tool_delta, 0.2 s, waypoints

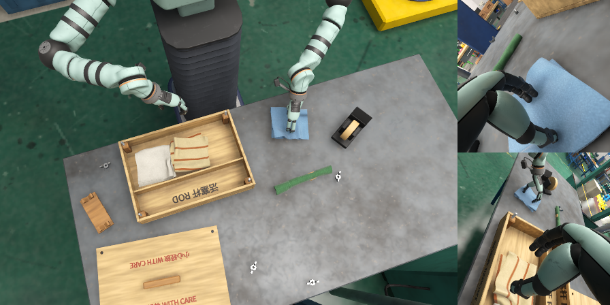R -175 1028 484, -9 100 0, 99 9 -11, 50, tips 13 8 105, 17 71 105, 4 70 105. L 244 1226 527, 0 100 -1, 3 1 100, 55, tips 13 -6 105, 18 -73 105, 4 -74 106. Base. Camera 2091, 1 95 31, 100 -1 0

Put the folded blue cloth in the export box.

R500500500500500500501t500499500i500500500m500500500 L503513502499500490499t500500500i499500500m500501500 B500500500
